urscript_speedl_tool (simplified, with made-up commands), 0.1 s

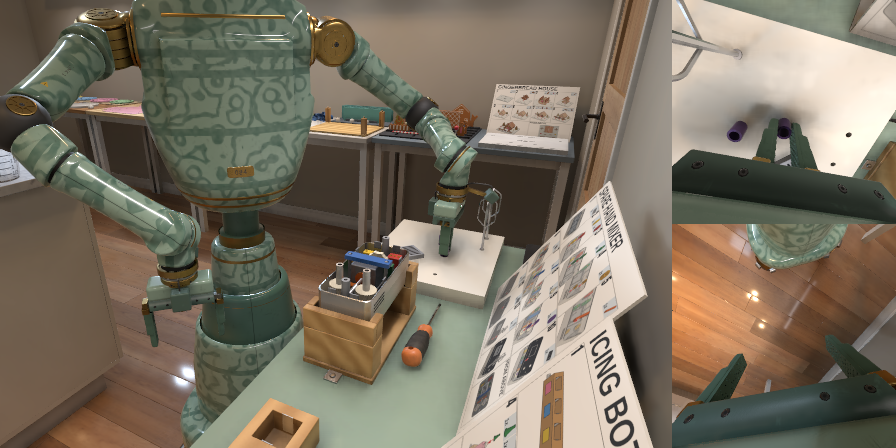R -281 509 679, 0 100 0, 96 0 29, 110. L 255 432 902, -1 100 0, -44 -1 -90, 18. Base. Camera 1283, 0 38 92, 100 0 0

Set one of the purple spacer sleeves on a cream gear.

right: speedl(in_tool([0.000, 0.000, 0.000, 0.00, 0.00, 0.00]), a=5)
right: rq_move(0)
left: speedl(in_tool([0.000, 0.000, 0.000, 0.00, 0.00, 0.00]), a=5)
left: rq_move(235)
set_base([0.000, 0.000, 0.00])
